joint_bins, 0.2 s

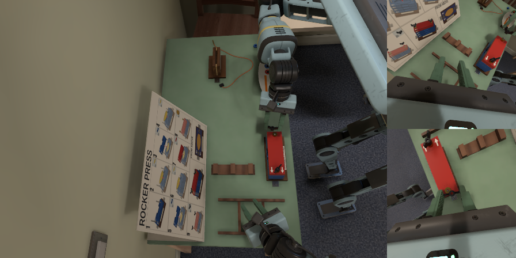R joints 106 44 -84 133 -109 67 19, 402 -68 116, 16 44 -88, 94 -35 0, 35. L joints 102 63 -80 106 -65 43 -46, 538 191 142, 24 -75 -61, -95 -30 0, 29. Torso joints 358. Base. Camera 617 366 1093, 5 -44 -90, -98 14 -12

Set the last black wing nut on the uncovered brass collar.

127 124 127 129 126 129 130 0 128 128 128 128 128 128 128 68 128 128 128 128
